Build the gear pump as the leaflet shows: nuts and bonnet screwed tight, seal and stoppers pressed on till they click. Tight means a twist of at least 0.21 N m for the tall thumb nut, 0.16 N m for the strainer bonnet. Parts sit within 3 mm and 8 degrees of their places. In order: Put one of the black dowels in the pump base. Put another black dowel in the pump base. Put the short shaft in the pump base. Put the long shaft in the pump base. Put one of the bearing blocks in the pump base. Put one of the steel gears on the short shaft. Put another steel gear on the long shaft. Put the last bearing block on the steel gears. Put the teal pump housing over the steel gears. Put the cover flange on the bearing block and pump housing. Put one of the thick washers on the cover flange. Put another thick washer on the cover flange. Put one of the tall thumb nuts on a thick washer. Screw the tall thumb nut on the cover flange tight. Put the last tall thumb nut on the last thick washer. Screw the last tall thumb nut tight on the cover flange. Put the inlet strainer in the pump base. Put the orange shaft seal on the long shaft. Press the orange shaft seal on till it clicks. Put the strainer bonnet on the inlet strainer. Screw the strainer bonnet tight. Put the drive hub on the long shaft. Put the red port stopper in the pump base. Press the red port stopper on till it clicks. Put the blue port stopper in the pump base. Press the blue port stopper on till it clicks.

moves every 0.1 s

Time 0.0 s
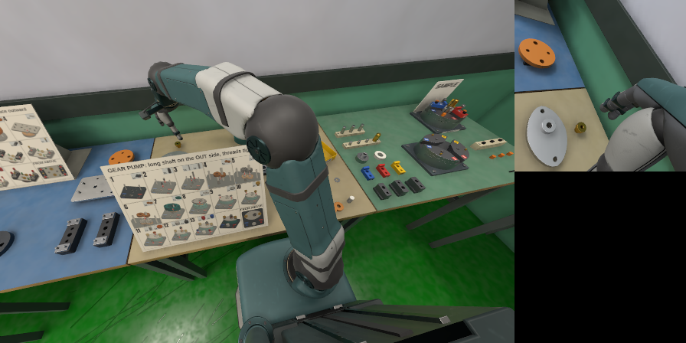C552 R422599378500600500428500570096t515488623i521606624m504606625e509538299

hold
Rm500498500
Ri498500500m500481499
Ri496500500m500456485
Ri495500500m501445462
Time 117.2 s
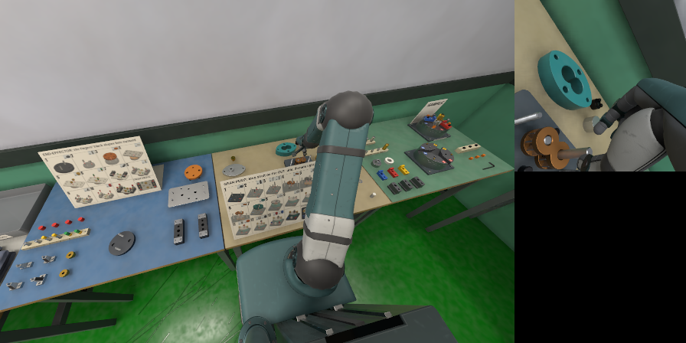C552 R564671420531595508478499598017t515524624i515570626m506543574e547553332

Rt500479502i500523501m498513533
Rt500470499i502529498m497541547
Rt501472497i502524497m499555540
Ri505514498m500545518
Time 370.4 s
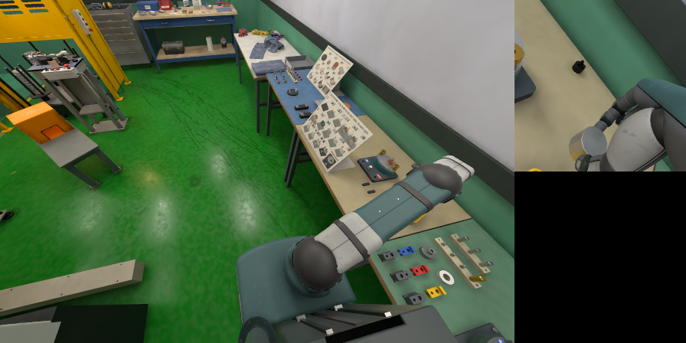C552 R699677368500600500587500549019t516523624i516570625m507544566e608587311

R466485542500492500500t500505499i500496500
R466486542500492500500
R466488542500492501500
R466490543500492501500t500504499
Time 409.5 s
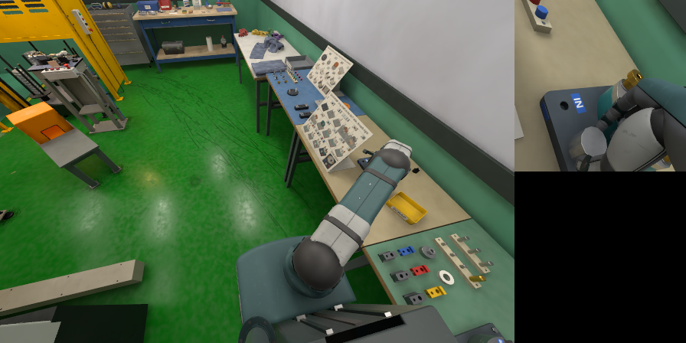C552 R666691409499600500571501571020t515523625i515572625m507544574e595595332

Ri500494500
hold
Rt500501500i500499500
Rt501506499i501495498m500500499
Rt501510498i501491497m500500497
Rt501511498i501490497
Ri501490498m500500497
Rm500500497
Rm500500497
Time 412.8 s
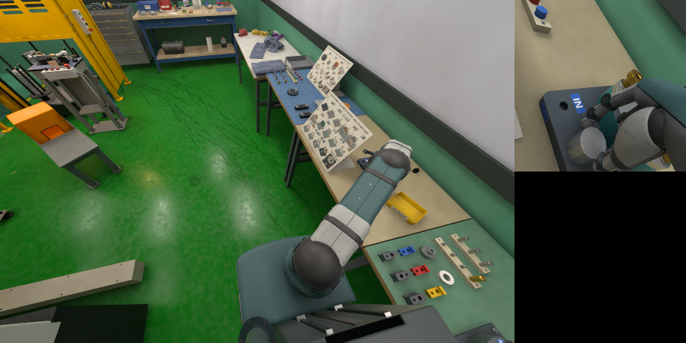C553 R666691409499600500571501571005t498533624i533562626m507545569e595594331

Rt511505500i493491497m500500501
Rt512505499i493492496
Rt512506498i491492496
Rt513507498i491491497
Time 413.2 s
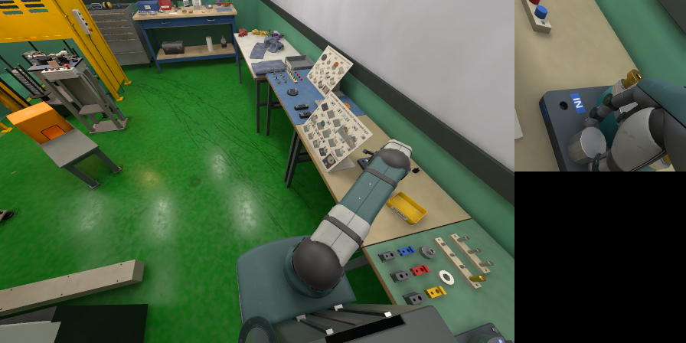C553 R666691409499600500571501571011t502529624i528566625m507545570e595594331

Rt514508498i491491497
Rt513509497i492489497
Rt512511497i494489497
hold
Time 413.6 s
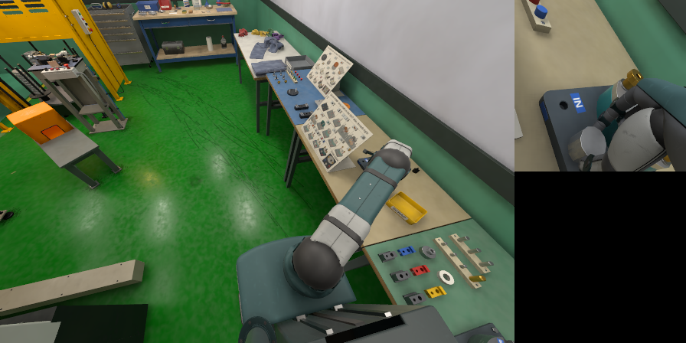C553 R666691409499600500571501571017t513524625i517569625m507545570e595594331

Rt504498500i498502500
Rt502495500i498505500
Rt500495500i500504500
Rt492497500i506502500
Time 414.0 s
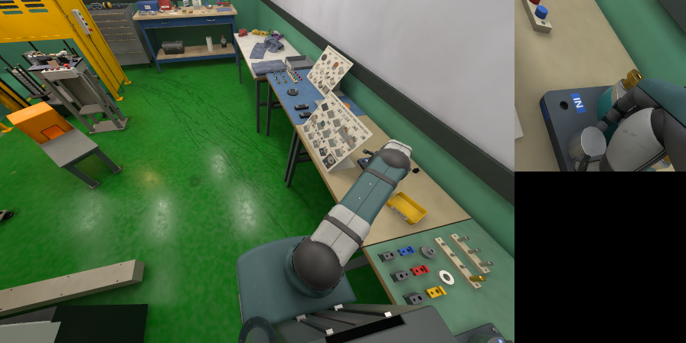C553 R666691409499600500571501571023t517520625i514573625m507545570e595594331

Rt484502500i514497500
Rt480508500i518492500
Rt486510499i514491499
Rt496511499i505490499
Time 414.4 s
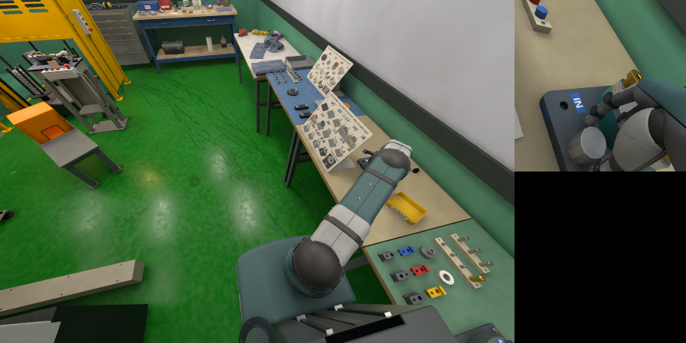C553 R666691409499600500571501571015t496525625i533566625m507545570e595594331

Rt505512499i496489498
Rt509512499i492488497
Rt510507500
Ri493491497
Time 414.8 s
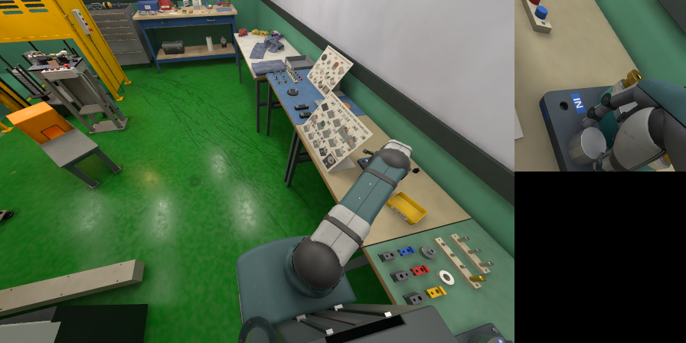C553 R666691409499600500571501571006t498532624i532563625m507545570e595594331

Rt511505500i493491497
Rt512506499i492492497
Rt513506498i491492496
Rt514507497i491491496
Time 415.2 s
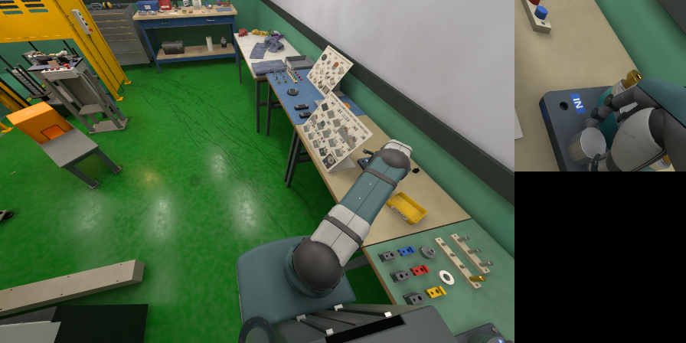C553 R666691409499600500571501571013t504528625i526566626m507545570e595594331

Rt513509497i491490496
Rt512510497i493489497
Rt510512497
Rt505499500i497501500
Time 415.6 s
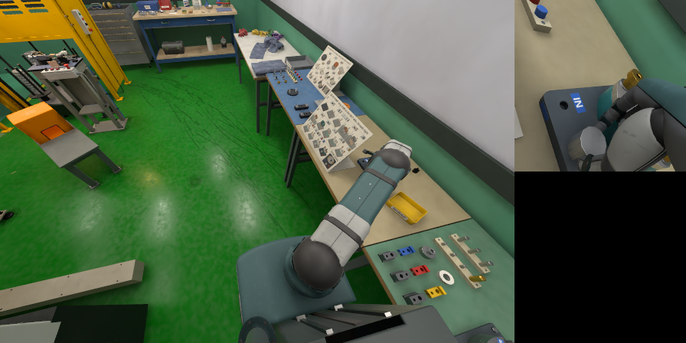C553 R666691409499600500571501571017t515524624i516569625m507545570e595594331

Rt503496500i499503500
Rt501495500i499504500
Rt495497500i503503500
Rt487500500i511499500
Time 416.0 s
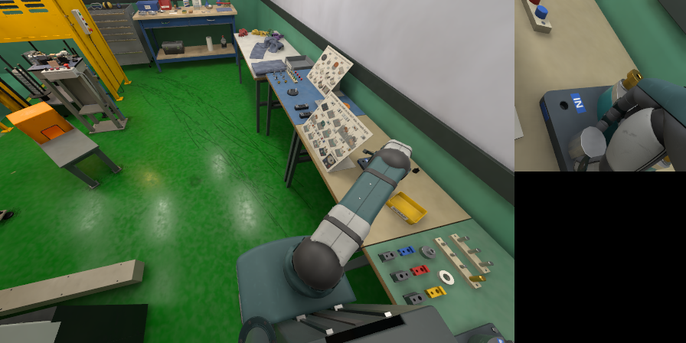C553 R666691409499600500571501571024t516520624i515573625m507545570e595594331

Rt481506500i518494500
Rt482509500i516491500
Rt491510500i508491500
Rt502511500i499490499
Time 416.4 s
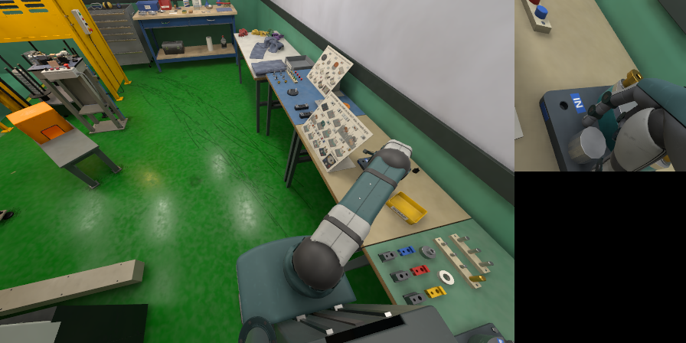C553 R666691409499600500571501571013t495527624i534565625m507545570e595594331

Rt509513499i494488497
Rt511508500i493489497
Ri493490497
Rt510505500i492491497
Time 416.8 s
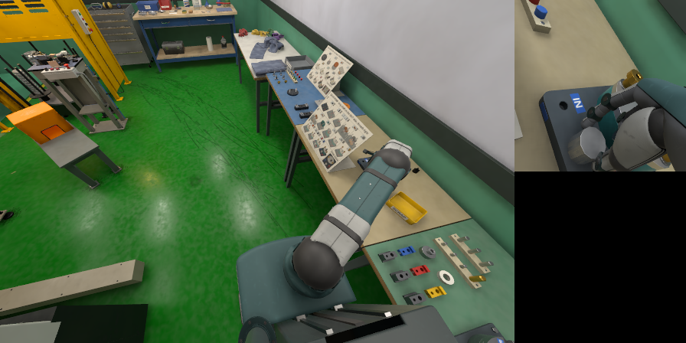C553 R666691409499600500571501571007t499532624i532563625m507545570e595594331

Rt511505499i492492497
Rt513506498i491492496
Rt514507497i491491496
Rt514508497i491490496
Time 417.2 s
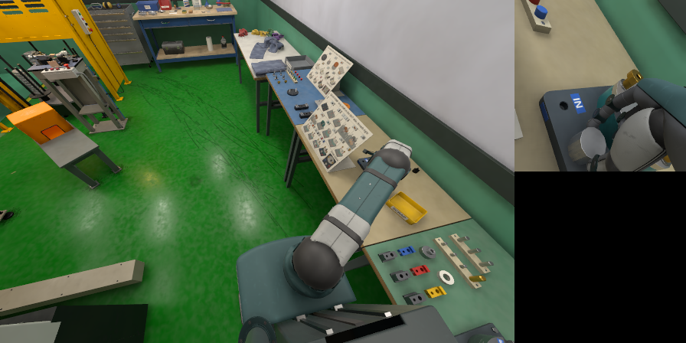C553 R666691409499600500571501571014t505527624i524567625m507545570e595594331

Rt513510497i492489497
Rt511511497
Rt506499500i497500500
Rt504497500i499502500
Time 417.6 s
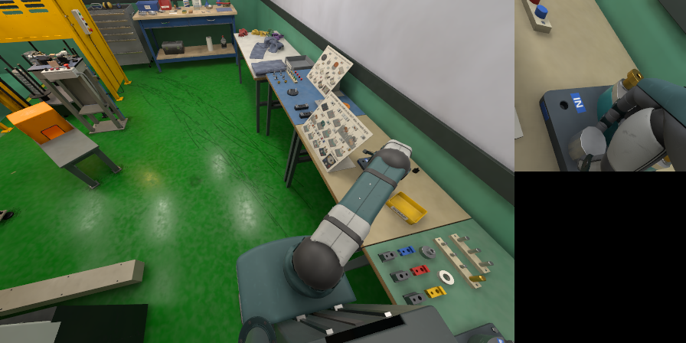C553 R666691409499600500571501571018t514524624i515569625m507545570e595594331

Rt503495500i499504500
Rt499496500i501503500
Rt490499500i508501500
Rt483504500i516496500
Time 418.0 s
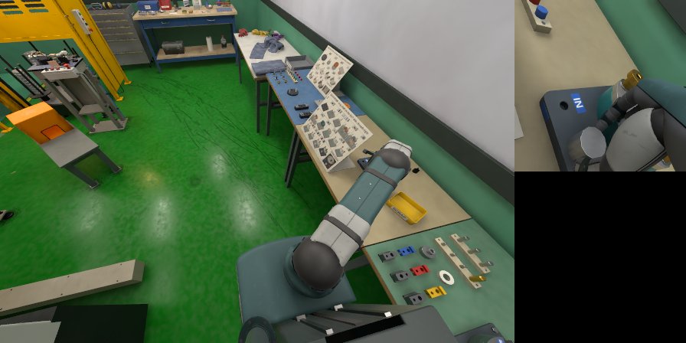C553 R666691409499600500571501571024t514519624i517573625m507545570e595594331

Rt481509500i518492500
Rt487510500i511491500
Rt497511500i502490499
Rt506512499i495488497
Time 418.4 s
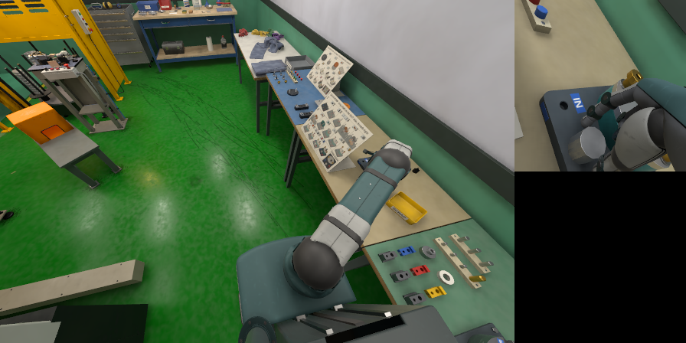C553 R666691409499600500571501571010t495529625i534564626m507545570e595594331

Rt510512499i493488497
Rt510506500i493490498
Rt510505500i493491498
Rt511505499i492492496
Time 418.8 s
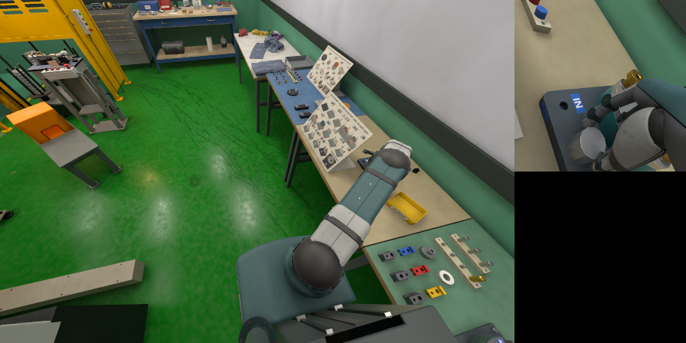C553 R666691409499600500571501571007t499531624i531563626m507545570e595594331

Rt513505498i492492496
Rt514506498i491492496
Rt515507498i491492497
Rt514509498i491491497
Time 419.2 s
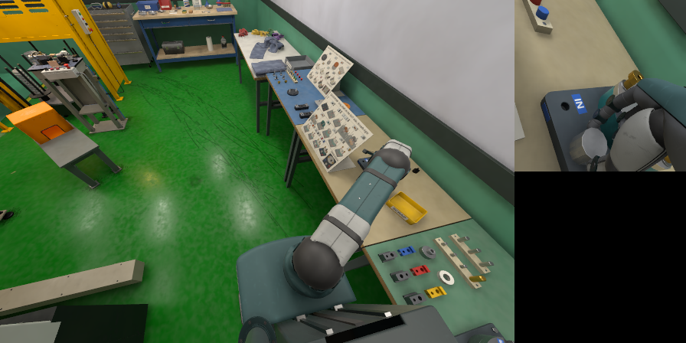C553 R666691409499600500571501571014t505526624i523567625m507545570e595594331

Rt514510498i493490497
Rt513511497
Rt509498500i496502500
Rt507496500i497504500
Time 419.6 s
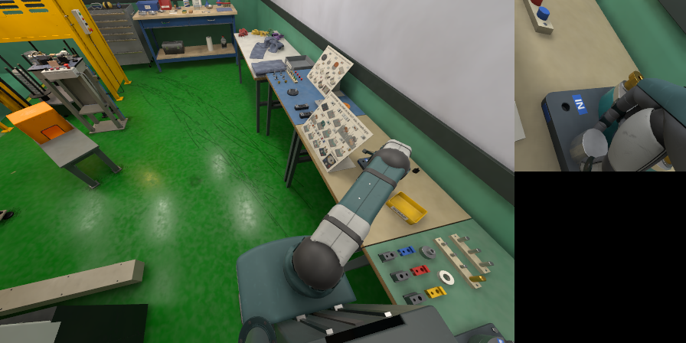C553 R666691409499600500570501571019t513523624i515569625m507545570e595594332

Rt503496500i498504500
Rt494497500i505502500
Rt486501500i513498500
Rt481507500i518493500
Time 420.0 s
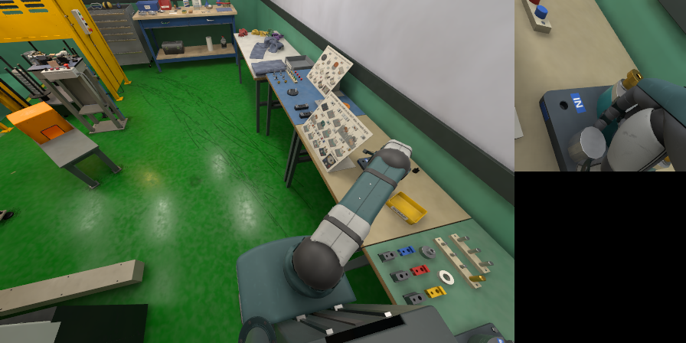C553 R666691409499600500571501571024t510519624i520572626m507545570e595594331

Rt484509500i515492500
Rt493510500i506491499
Rt503512500i498489498
Rt509513499i493487497
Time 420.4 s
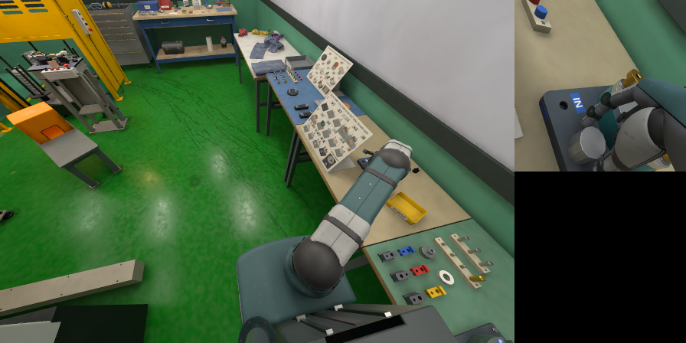C553 R666691409499600500571501571008t497531625i533563625m507545570e595594331

Rt511508500i494490498
Ri494491498
Rt511505499i493492497
Rt511505499i491492497
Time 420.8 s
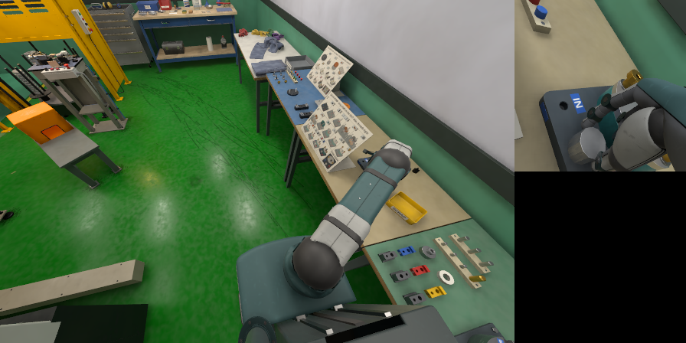C553 R666691409499600500571501571006t499532624i531563626m507545570e595594331

Rt514505498i491492496
Rt516506498i491492496
Rt517507498i490492496
Rt516509498i491491497
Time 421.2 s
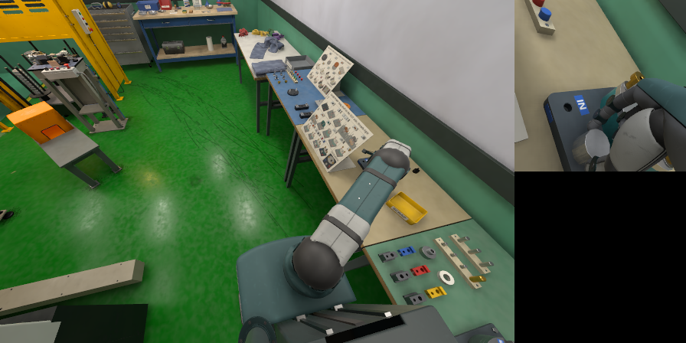C553 R666691410499600500570501571015t506525624i523566625m507545570e595594332

R506499496t513511498
Rt508511498i498489498
Rt506506499i499495499
R499500500t504498500i499503500
